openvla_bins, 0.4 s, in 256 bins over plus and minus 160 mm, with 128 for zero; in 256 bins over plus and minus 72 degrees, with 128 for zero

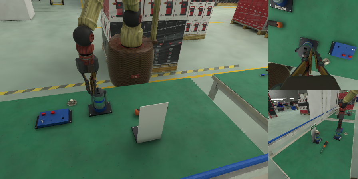R -220 2 861, -4 80 60, -85 29 -44, 8. Base. Camera 677, 4 -80 -60

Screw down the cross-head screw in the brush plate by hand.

124 128 128 124 199 182 0 128 128 128
